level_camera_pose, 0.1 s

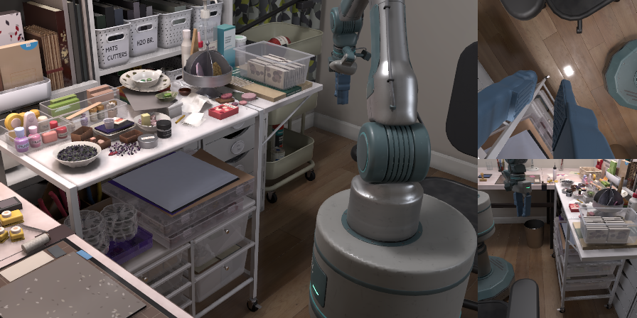R 322 622 1630, 8 99 10, 1 10 -99, 24. Camera 1185, 1 45 89, 100 -2 0
R581655658508599510501510401024

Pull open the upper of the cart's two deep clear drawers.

R573666654509598519501519402024
